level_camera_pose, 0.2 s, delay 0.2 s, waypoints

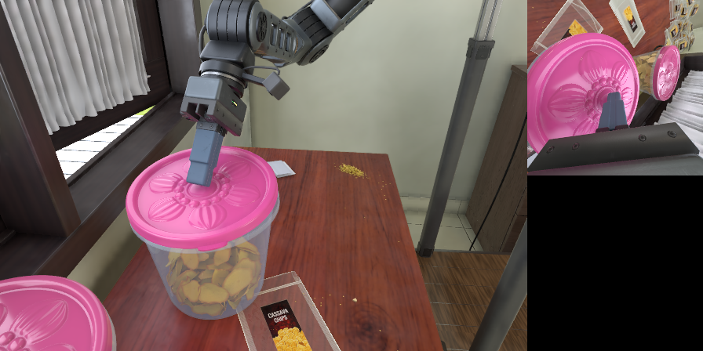R -93 248 416, -24 77 -60, -28 -64 -71, 0. Camera 1206, -1 51 86, 100 3 0
R477562354476577440472436429000

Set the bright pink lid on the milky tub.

R478563357476576440472435429003
